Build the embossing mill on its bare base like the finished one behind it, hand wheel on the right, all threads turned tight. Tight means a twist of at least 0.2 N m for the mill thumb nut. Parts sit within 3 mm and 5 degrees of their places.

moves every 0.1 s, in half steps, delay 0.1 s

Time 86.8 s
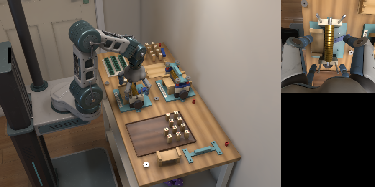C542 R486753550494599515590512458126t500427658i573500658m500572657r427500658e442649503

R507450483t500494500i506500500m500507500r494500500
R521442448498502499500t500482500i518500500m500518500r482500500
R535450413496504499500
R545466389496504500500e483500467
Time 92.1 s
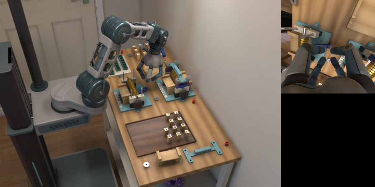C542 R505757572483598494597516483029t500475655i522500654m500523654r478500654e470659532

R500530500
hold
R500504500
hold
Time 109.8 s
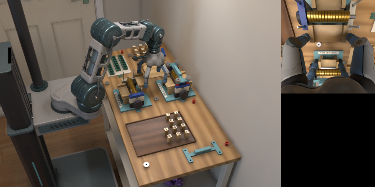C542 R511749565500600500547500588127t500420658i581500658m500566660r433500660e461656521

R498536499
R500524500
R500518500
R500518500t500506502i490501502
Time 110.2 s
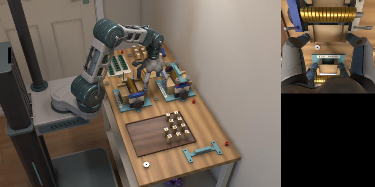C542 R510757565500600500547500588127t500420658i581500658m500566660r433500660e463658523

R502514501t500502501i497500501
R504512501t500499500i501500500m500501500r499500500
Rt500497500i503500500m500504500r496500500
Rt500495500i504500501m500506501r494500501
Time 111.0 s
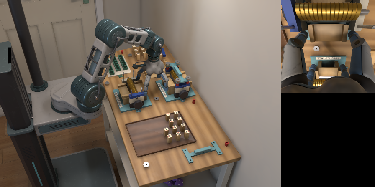C542 R511760566500600500547500588148t500411658i590500659m500578661r422500661e464659525

Rt500501499r496500498
Rm500503499r497500499
hold
R500486500
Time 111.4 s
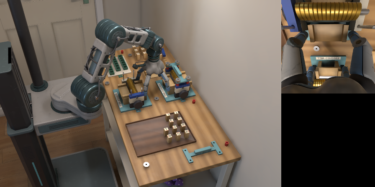C542 R511760566500600500547500588159t500410657i590500658m500589658r411500658e464659525

R500458500
R500424504t500506501i496500500m500495500r505500500
R500394515502498501500
R501398546504496501500t500505500i496500500
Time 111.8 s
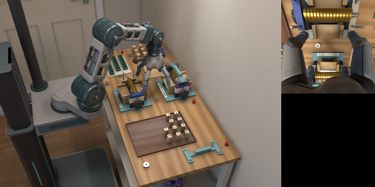C542 R511749566500600500547500588154t500414658i588500658m500587658r413500658e462656523

R501430589509494506500t500503500i496500500m500496500r504500500
R502462624512492509500i496500500r504500500
R503480637512490509500t500502500i498500500r502500500e549528576
R501490636514490508500t500506501i493500502m500492502r507500502e552534579
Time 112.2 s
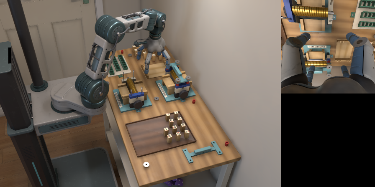C542 R511736582497600505544496590146t500418658i583500658m500583658r417500658e464656528

R501502636515492506500t500501500i499500500m500498500r502500500
R502520634515492506500t500503501i494500501m500493501r507500501
R500540634515490506500t500497500i502500499m500503499r497500499
R502552630515492506500t500498499
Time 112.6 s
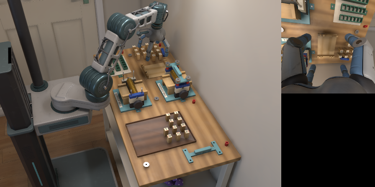C542 R512737613491599515537489592137t500421658i578500659m500577659r423500659e474663546

R503556626515492506500r496500499
R501556626515492506500
R502554624516492504500
R501548610514494503500
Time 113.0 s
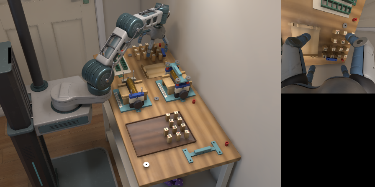C542 R513749640486596523532482593143t500419657i581500658m500581658r419500658e482674566

R501540589512496503500
R503528564510498502500
R503518540506498500500
R502510522
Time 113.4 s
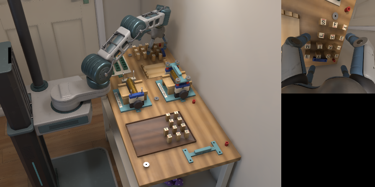C542 R513756656483594529530477593143t500419657i581500658m500581658r419500658e486685581

R500504511502500501500
R499500502502500501500
hold
hold
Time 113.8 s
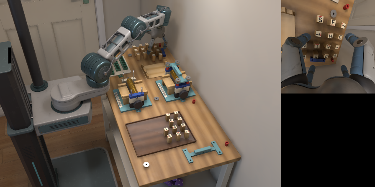C542 R513757658483594530529476592143t500419657i581500658m500581658r419500658e486687583

hold
hold
R503516503
R503532503
R501542503
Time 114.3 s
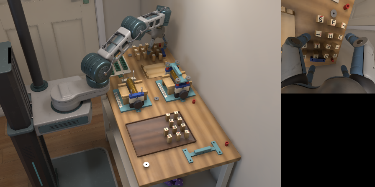C542 R514758658483594530529475592143t500419657i581500658m500581658r419500658e487687583

R500540500e504522495
R500530500
R501520496
R507510483
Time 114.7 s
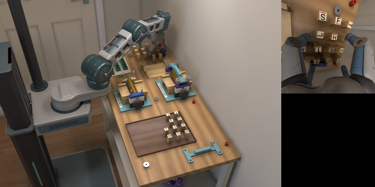C542 R514765659483594530529476592143t500419657i581500658m500581658r419500658e487691583

R511504468
R516504455
R516504450
R514504449
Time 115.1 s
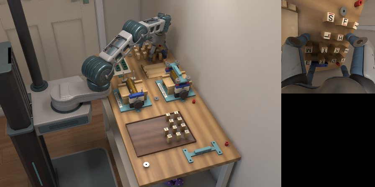C542 R516766654484594531529475592143t500419657i581500658m500581658r419500658e488690578

R515504452r498500499
R515504452
R515502452
R516502450
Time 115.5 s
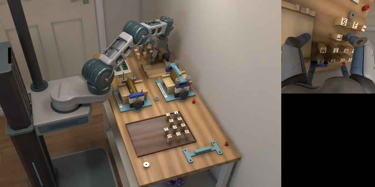C542 R518767644484594531529475592143t500419657i581500658m500581658r419500657e489686571

R515502452
R515502452
R514502454
R515502452r499500500
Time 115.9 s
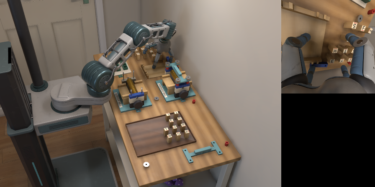C542 R521767635484594531529475592143t500419657i581500658m500581658r418500657e490684564

R514502454
R515502452e511500468
R513502456e509504467
R511502461e508500475
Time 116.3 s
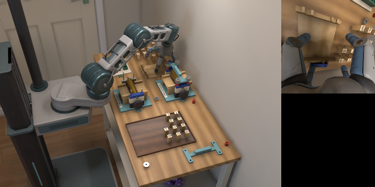C542 R524767625484594530529475592143t500419657i581500658m500581658r418500657e491682557

R509500471r499500501
R506486485
R502470494
R500466500r501500500
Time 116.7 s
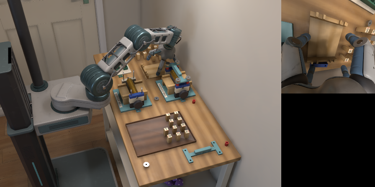C542 R526766619483594530529475592143t500419657i581500658m500581658r417500658e492681552

R497478501
R499490502
hold
R500498500
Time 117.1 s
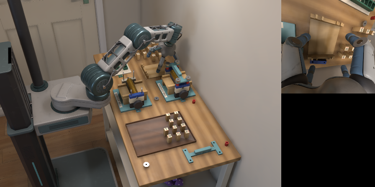C542 R526761619483594530529476592143t500419657i581500658m500581658r418500658e491679552

hold
hold
hold
R504498501492506499500t500506501i496500500m500496500r504500500
R507496503484514498500t500506501
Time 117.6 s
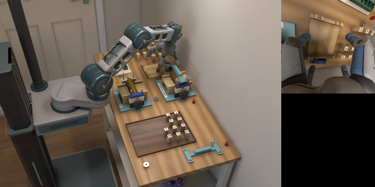C542 R526761619483594530530476592143t500419657i581500658m500581658r419500658e491679552

R513500505475522497500t500505500m500496500r504500500
R517508507469530496500t500503500i497500500m500496500r504500500
R517514507468530494500i497500500m500496500r504500500
R514514508471528493500t500500499i500500499m500499500r501500500
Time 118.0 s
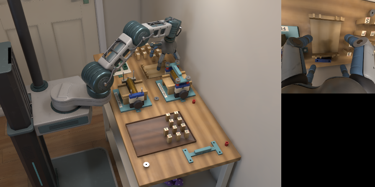C542 R529761619488598515545492589131t500426658i577500658m500576658r424500658e490680559

R511512504477522493500t500504500i495500501m500495501r506500501
R509510504483518493500t500500499i498500500m500499500r501500500
R506508502489512496500t500499500
R502504501493506497500
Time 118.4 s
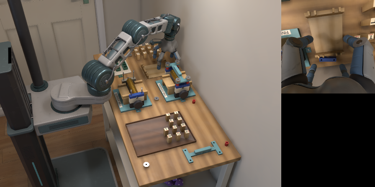C542 R532764620493600502558503581126t500427657i573500658m500573658r427500658e488683567

hold
R502500501
hold
hold
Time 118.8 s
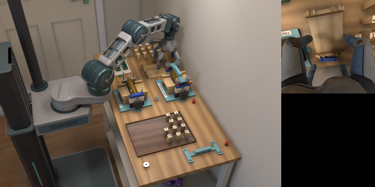C542 R532764620494600500559504580129t500426657i574500658m500574658r426500658e488684569

hold
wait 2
R500518500
R499536502
R499544502
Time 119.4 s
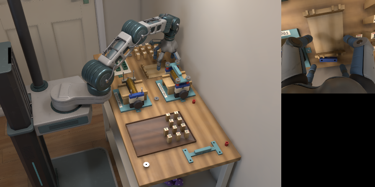C542 R532767620494600499559504580129t500426657i574500658m500574658r426500658e488684569

R500536500t500506500i495500500m500495500r505500500
R500526500t500512500i489500500m500489500r511500500
R500518500t500512500i489500500m500489500r511500500
Rt500511500i489500500m500489500r511500500
